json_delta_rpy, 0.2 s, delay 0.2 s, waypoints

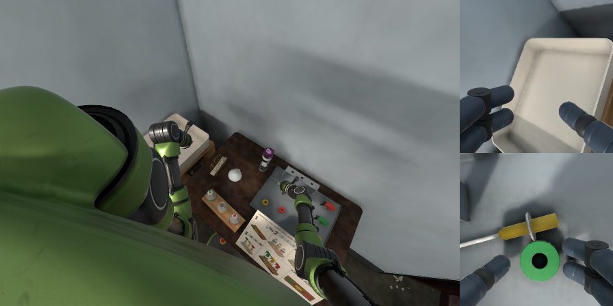R 568 -90 28, 33 -8 -94, -22 -98 0, 46, tips 0 -32 145, 12 31 147, -12 31 147. L 399 482 411, 46 63 -63, 14 -75 -65, 40, tips 0 29 145, 12 -28 146, -12 -27 147. Base. Camera 92 35 1043, 45 26 -86, 50 -87 0

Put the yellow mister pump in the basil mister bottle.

{"right": {"position": {"x": 1.0, "y": -0.5, "z": -5.0}, "grip": 0.33, "thumb": {"thumb_x": 0.0, "thumb_y": 4.0, "thumb_z": 0.0}, "index": {"index_x": 0.0, "index_y": -4.0, "index_z": 0.0}, "middle": {"middle_x": 0.0, "middle_y": -4.3, "middle_z": -0.4}}, "left": {"position": {"x": -0.4, "y": -0.6, "z": 0.4}, "grip": 0.32, "thumb": {"thumb_x": 0.0, "thumb_y": 0.1, "thumb_z": 0.0}, "index": {"index_x": 0.0, "index_y": -0.1, "index_z": -0.1}, "middle": {"middle_x": 0.0, "middle_y": -0.5, "middle_z": -0.8}}, "base": {"forward": -0.5, "left": -0.5, "turn_left": 0.0}}
